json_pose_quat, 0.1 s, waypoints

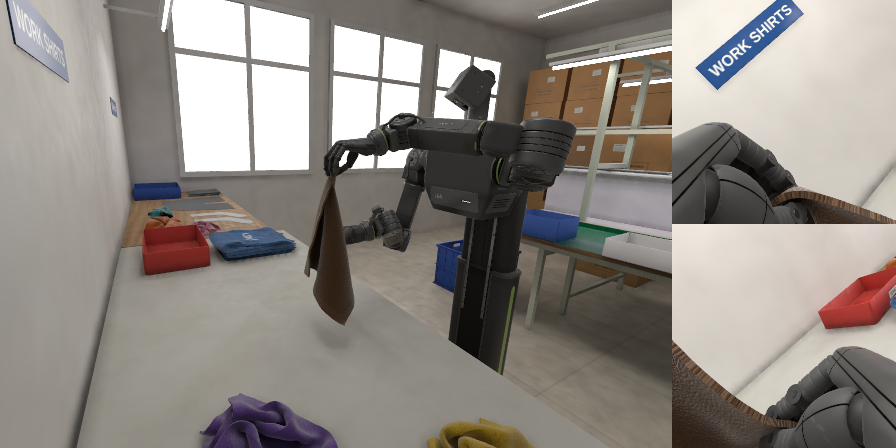R 551 -55 226, 85 39 -36, 43 -90 3, 0, tips 13 32 106, 22 40 105, 6 42 107, -11 39 103, -23 40 92. L 598 33 442, 48 -15 -87, -82 26 -50, 1, tips 15 -36 103, 18 -49 105, 4 -49 105, -10 -43 102, -23 -45 92. Base. Camera 987 729 514, -49 -84 -24, -87 49 3
{"right": {"position": [0.551, -0.055, 0.226], "rotation": [0.111, -0.803, -0.189, -0.554], "gripper": 0.000, "thumb": [0.013, 0.032, 0.106], "index": [0.022, 0.040, 0.105], "middle": [0.006, 0.042, 0.107], "ring": [-0.011, 0.039, 0.103], "little": [-0.023, 0.040, 0.092]}, "left": {"position": [0.598, 0.033, 0.442], "rotation": [0.154, -0.570, 0.779, -0.209], "gripper": 0.001, "thumb": [0.015, -0.036, 0.103], "index": [0.018, -0.049, 0.105], "middle": [0.004, -0.049, 0.105], "ring": [-0.010, -0.043, 0.102], "little": [-0.023, -0.045, 0.092]}, "base": [0.000, 0.000, 0.000]}

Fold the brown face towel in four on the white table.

{"right": {"position": [0.555, -0.066, 0.231], "rotation": [0.094, -0.809, -0.239, -0.529], "thumb": [0.015, 0.058, 0.095], "index": [0.016, 0.029, 0.100], "middle": [0.004, 0.034, 0.102], "ring": [-0.010, 0.039, 0.102], "little": [-0.024, 0.041, 0.092]}, "left": {"position": [0.599, 0.042, 0.436], "rotation": [0.153, -0.568, 0.780, -0.211], "gripper": 0.000, "thumb": [0.015, -0.051, 0.096], "index": [0.017, -0.038, 0.101], "middle": [0.004, -0.044, 0.103]}}
